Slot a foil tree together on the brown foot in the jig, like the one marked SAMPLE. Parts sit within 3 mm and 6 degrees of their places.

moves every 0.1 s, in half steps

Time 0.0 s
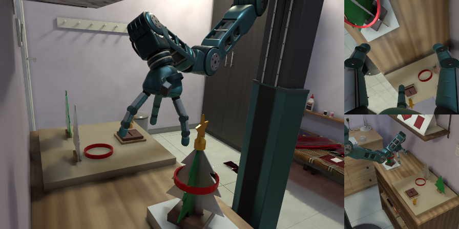C516 R492551393488599495410491542148t500416653i573542653m427542653e525510450

hold
R487510501498498504500t500506500i495497500m505497500
R464524502494494510500t500512500i490494500m510494500
R441534506492488518500t500511500i490494500m510494500
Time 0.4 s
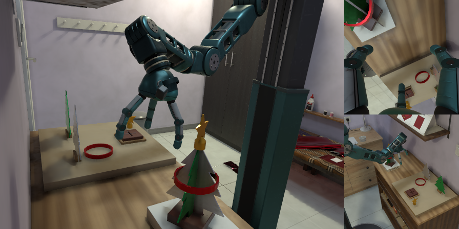C516 R487554393483598492409488539134t500424653i565538653m435538653e525510451

R425536508494482526500t500509500i491495500m509495500
R417528511494480530500t500506500i491495500m509495500
R415520517495478533500t500505500i491495500m509495500
R419516518497478533500t500505500i491495500m509495500
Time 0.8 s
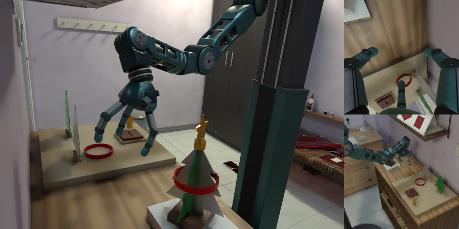C516 R469560396464592485408469526113t500433653i555532653m445532653e521510454

R423516518500478532500t500507500i491495500m509495500
R443512511506468526500t500508500i491495500m509495500
R472506506520454519500t500508500i490494500m510494500
R494500500532438518500t500508500i490494500m510494500
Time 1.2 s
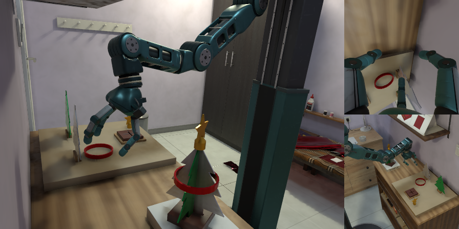C516 R459562398454587480412452497090t500442653i544525653m456525653e519507454

R503500499541426517500t500508500i490494500m510494500
R503500499544420518500t500508500i490494500m510494500
R503498499544418518500t500508500i489494500m511494500
R503498499544416518500t500511500i489494500m511494500
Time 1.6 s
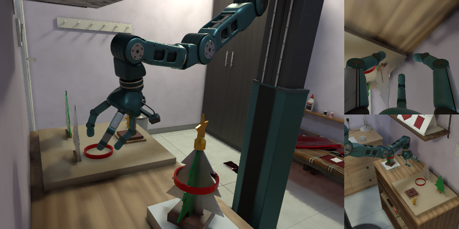C516 R459562398454587480439453436065t500452653i532519653m468519653e520501447

R500500500546416519500t500512500i489493500m511493500
R500500500546416519500t500513500i489493500m511493500
R503498499546418519500t500513499i494497499m506497499
R503500499542424520500t500513499i494497499m506497499
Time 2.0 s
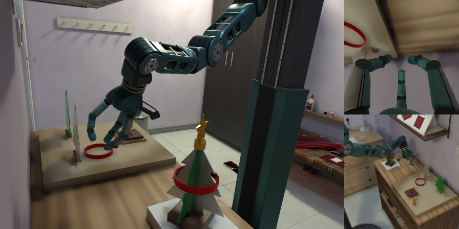C516 R459561398454587480496476403037t500468653i521512653m479512653e525503444

R502500501536434517500t500513500
R488486519533450509500t500507497i488493495m512493495
R468462545530468502500t500501500i499499500m501499500
R454446563530480500500t500502500i499499500m501499500
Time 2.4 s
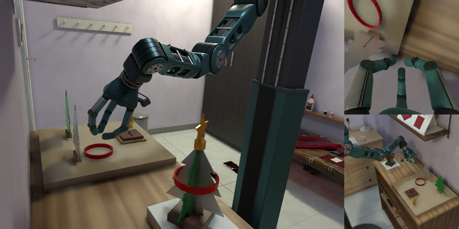C516 R455556404456589486529499404022t500476651i515508651m485508651e528508446

R452444569531482498500t500512497i490494495m510494495
R454444570533482499500t500500501i503502501m497502501
R454446570532484500500t500501500i499500500m501500500
R454452570533484499500t500495503i508505504m492505504
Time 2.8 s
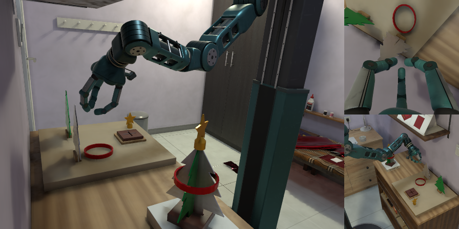C516 R445545419458591502541521411019t500480652i514508651m486508651e523507449

R452460573534484497500t500499501
R451468575533482494500
R451476577531482493500
R452484578528482490500
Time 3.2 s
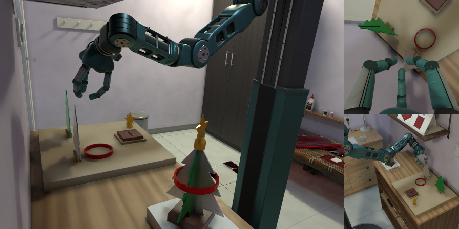C516 R435538436461590518554538425025t500479653i518510652m482510652e517505453

R454492578528480486500
R457500577527480483500
R460506576525480482500
R464510576521480481500
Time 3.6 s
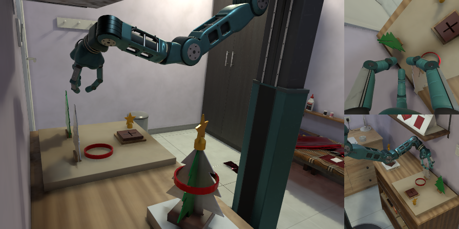C516 R426539452470591530569542442025t500479653i518510653m482510653e511504460

R466510577522480479500
R470508572518482482500
R475504559517486485500
R484502539513490490500
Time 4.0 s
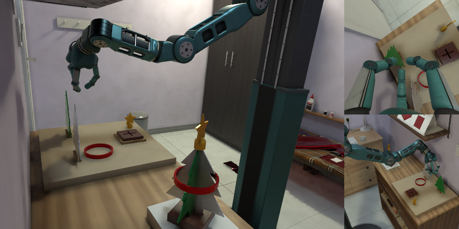C516 R420540467478589539581539456025t500479653i518511653m482510653e506503466

hold
R499500502
hold
hold
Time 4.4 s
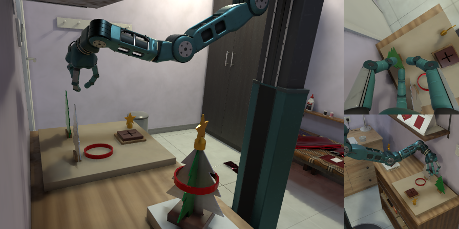C516 R420540468478589540582539457025t500479653i518511653m482510653e506503467

R500500504 B500500501
R501500507 B501500503
R505500509500502500500 B503500506
R506500511 B505500509
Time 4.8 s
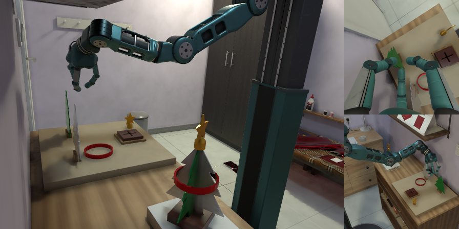C516 R420540467477589539582539458025t500479653i518511653m482510653e506504467

R508500517500504500500 B506500512
R510502522 B507500514
R511500529500504500500 B509500517
R509500537500506500500 B510500519
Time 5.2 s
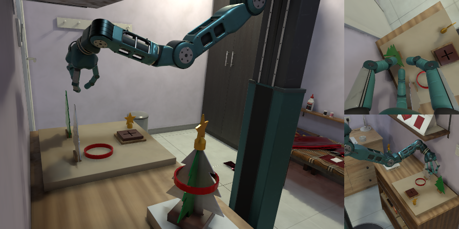C516 R421540464477589539582539459025t500479653i518511653m482510653e506507465

R509500542500506500500 B510500520
R510502547500506500500 B511500521
R511500553500508500500 B512500523
R512500554500510500500 B512500524
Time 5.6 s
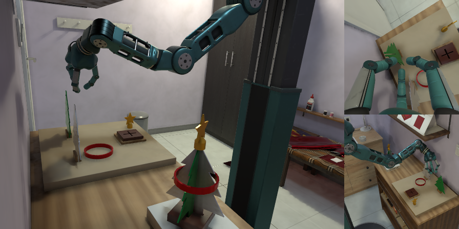C516 R421540462476589538583539460025t500479653i518511653m482510653e506512464

R510500556501510498500 B512500524
R510500559501508498500 B512500524
R508498561500508500500 B512500523
R510502560500510500500 B512500522
